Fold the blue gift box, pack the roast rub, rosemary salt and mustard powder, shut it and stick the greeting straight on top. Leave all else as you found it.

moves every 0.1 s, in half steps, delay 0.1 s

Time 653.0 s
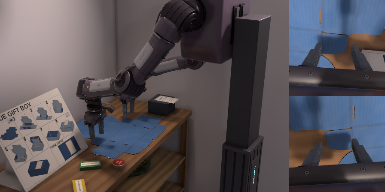C520 R479701728497600494456493411060e561617702 L447701663503600506455507411060e490614597

R503538501 L500536500
R502528499501502502500 L501528502
R502514496 L503514501
R503506498500500500500
L504506500500500500500
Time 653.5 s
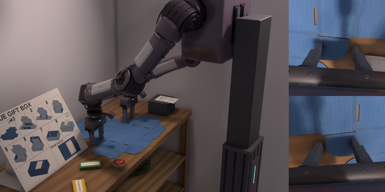C520 R479708728496600495455494411060e558615703 L446708663503600506455507411060e489613600

hold
hold
R500502488 L508502509
R496500483 L511498514
R496494483495500503500 L513492516506500498500
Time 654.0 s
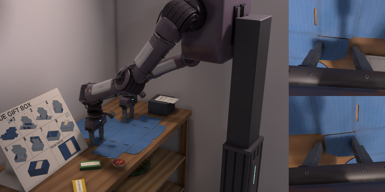C520 R478708727498600495455495411060e557614703 L447708664502600505455505411061e489613600

R499486487493500504500 L509486506508500497500
R501476490490500507500 L507476503509500496500
R501470487487500506500 L507468507513500494500
R499468487484498508500 L508466509516500492500
R497468485484498508500 L509466513516500492500
